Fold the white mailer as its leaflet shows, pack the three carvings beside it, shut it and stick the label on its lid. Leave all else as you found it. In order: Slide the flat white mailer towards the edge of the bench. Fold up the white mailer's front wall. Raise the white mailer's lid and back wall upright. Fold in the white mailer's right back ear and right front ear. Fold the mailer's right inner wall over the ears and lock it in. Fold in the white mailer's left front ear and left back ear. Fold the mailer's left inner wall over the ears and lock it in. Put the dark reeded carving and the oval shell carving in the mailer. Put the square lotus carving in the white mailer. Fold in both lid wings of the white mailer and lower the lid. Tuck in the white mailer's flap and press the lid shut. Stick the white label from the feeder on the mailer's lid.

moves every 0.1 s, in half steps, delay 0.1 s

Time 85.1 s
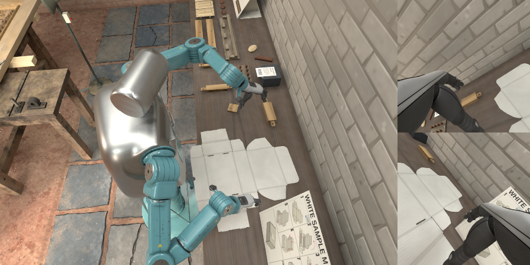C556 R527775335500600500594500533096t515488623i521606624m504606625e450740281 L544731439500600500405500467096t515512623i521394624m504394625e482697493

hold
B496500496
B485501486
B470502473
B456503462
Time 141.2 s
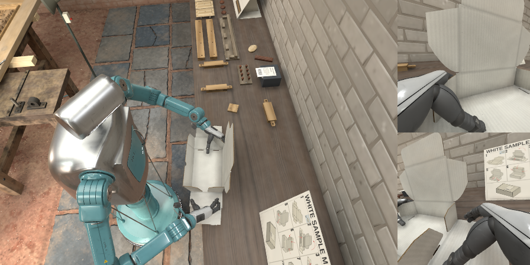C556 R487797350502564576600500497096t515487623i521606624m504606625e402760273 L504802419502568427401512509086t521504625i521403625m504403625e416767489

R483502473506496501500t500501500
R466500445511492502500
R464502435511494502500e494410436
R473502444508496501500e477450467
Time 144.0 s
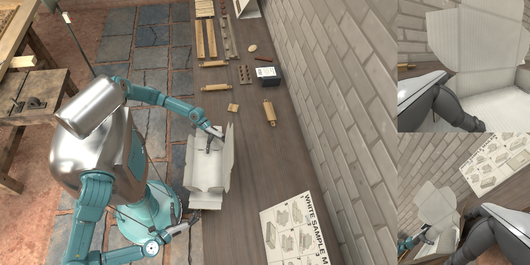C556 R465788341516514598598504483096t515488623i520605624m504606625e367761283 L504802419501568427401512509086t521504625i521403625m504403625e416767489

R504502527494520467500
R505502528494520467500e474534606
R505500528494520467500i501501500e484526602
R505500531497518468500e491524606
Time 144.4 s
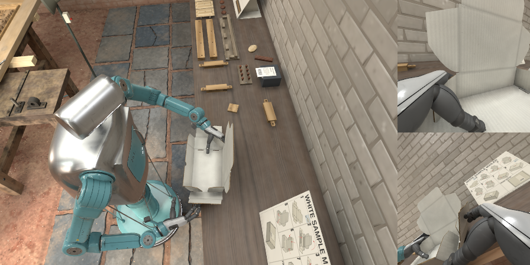C556 R466788347534512593593481469096t515488623i521606624m504606625e360770305 L504802419501568427401512509086t521504625i521403625m504403625e416767489

R508498539497516465500e503522605
R513494547499510467500 Lt471487497
R522490548499502474500e530518543
R530490543497494482500e538520502
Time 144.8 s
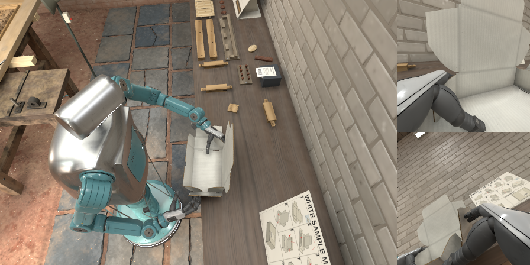C556 R468787354546504588581459459096t515488623i522606624m504606625e361774326 L504802419501568427401512509086t521504625i521403625m504403625e416767489

R539494531493490490500e545520481
R545498522493488497500 Lt470488496
R544496518494488499500i499500500
R536498514494492499500
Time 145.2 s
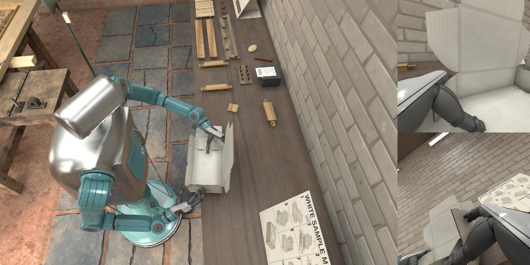C556 R475785361542503591579450465096t515487623i522606624m504606625e369778325 L504802419501568427401512509086t521504624i521403625m504403625e416767489

R520500508497496500500
R508502504 Lt471488497
Lt471487497
Rt499502500 Lt471487498i499500501
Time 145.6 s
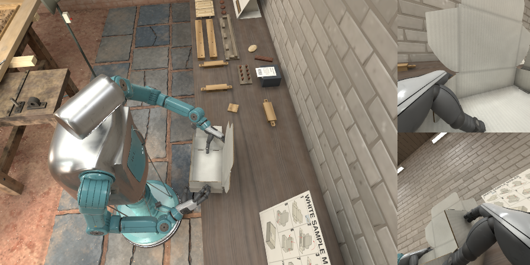C556 R479784363538504592580449469096t516487622i521606624m504606625e374780322 L504802419502568427401512509087t520504624i521403625m504403625e416767489

Lt471486498
R505500504494496499500t499502500
R507498510486490498500t499500501
R509494513479482495500t500504501i500496501m500498500e529500443
R510492518475478493500t500510503i500492503m500495501e539498426 Li501502500
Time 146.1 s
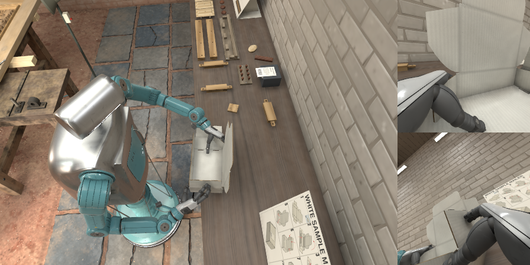C556 R479784364535508593581447474096t515487622i521606624m504606625e375780320 L504802419502568427401512509087t521504625i520402626m504403625e416767489

R511492519474476494500t500513503i500491503m500495501
R509494520473478500500t500507501i500496501m500497500
R509498520472480505500t500509503i500495501m501493500
R509502520471482511500t500505502i500498500m501494500
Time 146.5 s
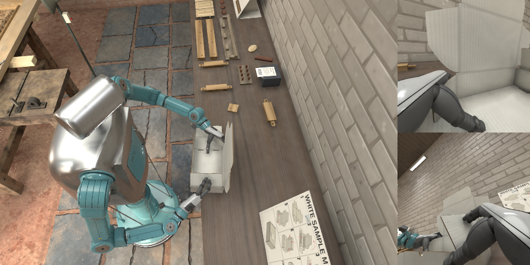C556 R479783367520525595581442498093t516492624i521597627m503604625e384779304 L504802419502568427401512509086t521503625i521403626m504403625e416767489

R508506521470484516500t500504502i500502499
R508508521468488517500t499504501i500506498m500497500
R508510519469492519500t499504501 Lt471488496i501500499
R506510513473496517500t499503501e593424420
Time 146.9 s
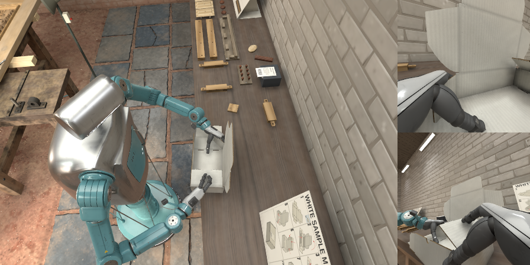C556 R479784371506546589585452519091t516491624i521592628m504601625e397770285 L504802419502568427401512508085t521503625i521403626m504403625e416767489

R506510508476496514500i500506498e562452459
R504510509474498516500t499502501e524494500
R504514509470498516500e506520523 Lt471488497
R505516507466498514500e508524529 Lt471487498i499500501
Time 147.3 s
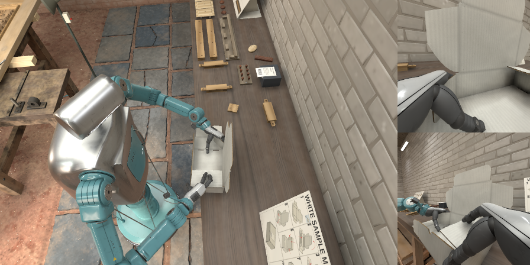C556 R479786372498562578589466529091t516491624i520594628m505601625e410760275 L504802419502568427401512509085t520503624i522403625m504403625e416767489

R502516503464498511500t499501500i501505498e519518523
R503514500463494506500e530508515 Lt471487498
R503514498465488503500 Lt471486497
R504512492467482499500
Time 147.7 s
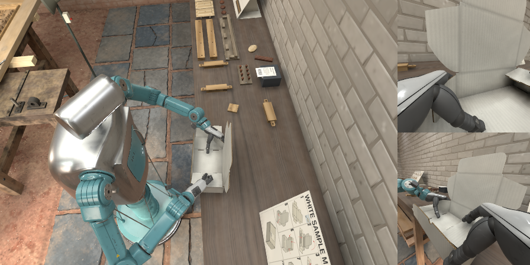C556 R479789372492579560591480538091t516492624i521594627m505601625e413764280 L504802419502568427401512509085t521503625i521403626m504403625e416767489

R504512492471478496500 Lt471487497
R507510493473478492500
R507508493475478488500i500509498m499500501
R513508494474482487500t500496499i500511497m499506501
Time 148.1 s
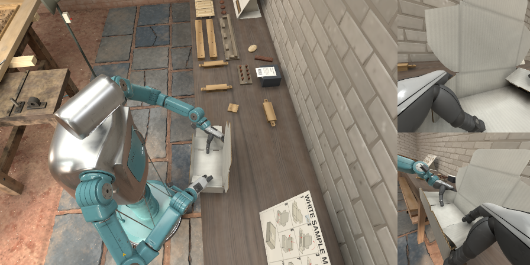C556 R479791370489591540584486553091t515491624i521595627m505601625e421761280 L504802419501568427401512509085t521503625i521403626m504403625e416767489

R517510496473490490500
R523512501474502494500m499505500 Li501500499
R527514503476512497500m498502500
R522512504484514499500 Li500499500
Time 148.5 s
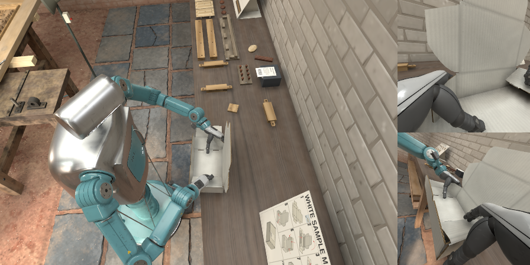C556 R482793368494597522578491562096t515488623i521605624m505608625e427761283 L504802419502568427401512509085t521503625i521403626m504403625e416767489

R513506501493508500500m498499500
Lt470488497
R504502499m498498500 Li500501500
Rm498497501
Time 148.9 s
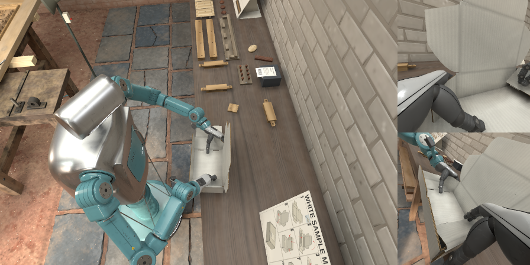C556 R485794368496599515582495558096t515487623i521605624m505609625e429762286 L504802419501568427401512509086t521503625i521402625m504403625e416767489

R503504500498500501500t500502501i500498501m499496501
R507504500495496496500t500505501i500495501m500493500
R510504500489490491500m500493500
R510502500485486489500t500506501i500494500 Lt471488497
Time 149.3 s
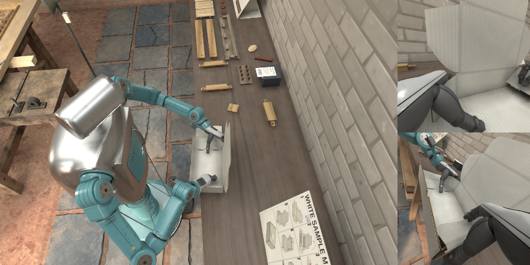C556 R485794368497599513581494559096t515489623i521603625m504607625e430762286 L504802419502568427401512509085t521503625i521403625m504403625e416767489

R508502501484486487500t500503501i500495500m499494500 Lt470489497
R510502503484488487500t500500501i500495500m499494501
R508504504484488487500i500495500m499494500
R507504503485486486500i500495500m500499501 Lt470489496
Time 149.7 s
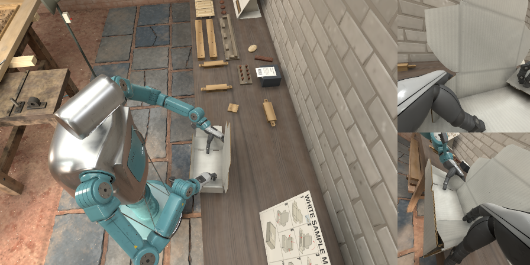C556 R486794368506600502574494567091t515493624i521596625m505602625e433762288 L504802419502568427401512509085t521503625i521403625m504403625e416767489

R507506503485482486500i500495500 Lt470490496
R508506501487480485500i500495500m500501500
R510506503487480485500t500503501i500498500m500499500
R508506501488482486500t500508502i500497501m500497500
